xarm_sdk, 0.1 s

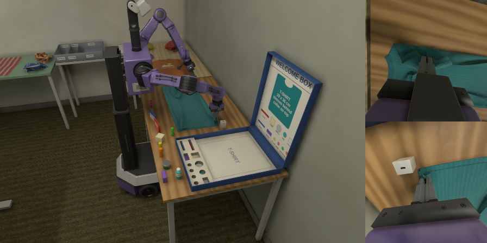R 533 -275 52, 0 0 -100, -100 -2 0, 5. L 495 207 154, 37 1 -93, 2 -100 0, 3. Base. Camera 1 -1588 1056, 17 78 -59, 98 -22 0
right.set_servo_cartesian([533.4, -275.0, 52.2, 180.0, 0.1, -88.8])
right.set_gripper_position(43)
left.set_servo_cartesian([495.1, 206.8, 154.2, -180.0, -21.5, 1.1])
left.set_gripper_position(28)
base.move(0.0, 0.0, 0.0)

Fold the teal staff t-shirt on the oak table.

right.set_servo_cartesian([522.5, -276.0, 49.0, 180.0, 0.2, -88.8])
right.set_gripper_position(57)
left.set_servo_cartesian([453.2, 205.7, 137.1, -180.0, -21.4, 1.1])
left.set_gripper_position(23)
base.move(-0.2, 0.0, 0.0)
